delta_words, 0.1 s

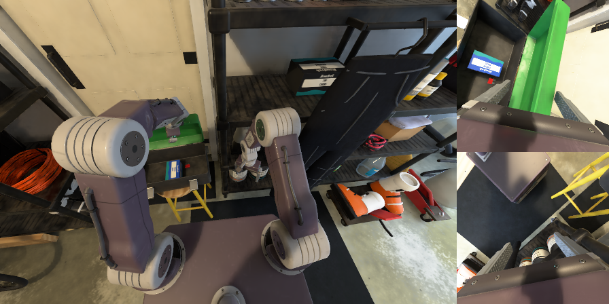R 104 745 416, 5 100 2, -91 4 42, 104. L -272 483 515, -42 75 51, -19 -63 76, 110. Head -6 52. Camera 1445, 0 79 62, 100 0 0

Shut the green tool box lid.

R right 0 L right 10 down 8 near 33 tipnear 1 ccw 1 tipleft 3
